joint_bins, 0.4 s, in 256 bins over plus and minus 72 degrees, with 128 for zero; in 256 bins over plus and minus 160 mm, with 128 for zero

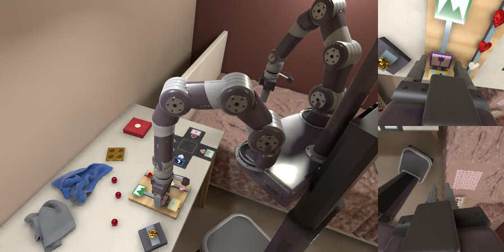R joints 10 10 24 121 0 25 -52, 346 -238 1036, 0 0 -100, 66 -75 0, 20. L joints 47 44 45 91 -41 0 25, 268 410 809, 0 0 -100, 52 -86 0, 70. Torso joints 799. Base. Camera -216 736 1676, 58 -51 -63, -60 -79 9

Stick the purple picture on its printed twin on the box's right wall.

128 128 128 128 128 128 128 53 128 129 131 124 128 128 128 191 128 128 128 128
